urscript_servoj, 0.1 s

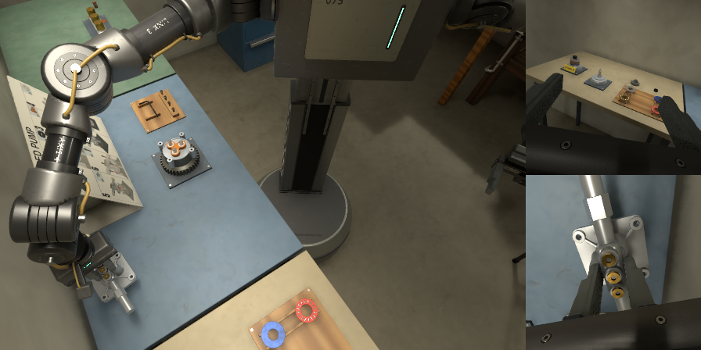R joints 91 45 -124 53 -63 20 -122, 576 -558 120, 0 0 -100, 69 -72 0, 26. L joints -30 76 -7 133 18 -3 -127, 457 331 304, 84 -54 -7, -55 -84 -5, 110. Torso joints 868. Base. Camera 772 -189 868, -54 -1 -84, -3 100 1
servoj([1.5904, 0.7906, -2.1697, 0.9201, -1.0948, 0.3541, -2.1214]) # right
rq_move(195) # right
servoj([-0.5207, 1.3341, -0.1186, 2.3257, 0.3128, -0.0551, -2.2104]) # left
rq_move(0) # left
set_torso([0.868])
set_base([0.000, 0.000, 0.0000])

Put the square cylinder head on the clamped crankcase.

servoj([1.6055, 0.7964, -2.1689, 0.9339, -1.1064, 0.3496, -2.1197]) # right
rq_move(254) # right
servoj([-0.5278, 1.3356, -0.1157, 2.3253, 0.3173, -0.0521, -2.2113]) # left
set_base([0.000, 0.000, 0.0001])
